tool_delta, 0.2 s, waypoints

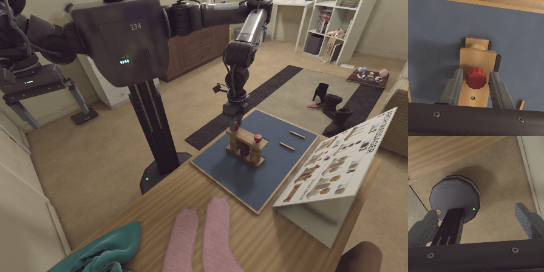R -404 265 398, 0 100 0, -90 0 -43, 110. L 87 504 594, 0 100 0, 68 0 73, 36. Base. Camera 662, -6 68 73, 100 9 0

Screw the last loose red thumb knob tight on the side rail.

R500500500 L500500500500500501464 B500500500
